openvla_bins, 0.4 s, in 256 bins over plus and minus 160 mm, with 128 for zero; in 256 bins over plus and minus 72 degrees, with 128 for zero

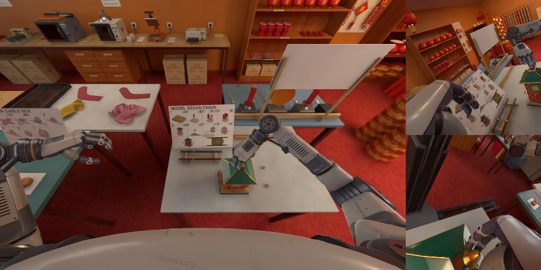R 177 134 625, 0 63 78, -84 42 -34, 20, tips 15 28 124, 24 64 125, 6 63 125, -10 40 65, -21 39 59. L -351 65 471, 47 47 75, -64 77 -7, 46, tips 15 -16 124, 24 -77 125, 6 -77 125, -10 -41 66, -22 -39 60. Base. Head 0 51. Camera 1612, 0 -63 -78

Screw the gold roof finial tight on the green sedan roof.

128 128 128 128 175 186 9 129 136 125 127 123 126 127 123 126 128 128 126 129 128 126 128 128 128 128 128 128 125 128 128 128 128 128 128 128 128 128 128 128 128 128 128 128 128 128 128 128 128
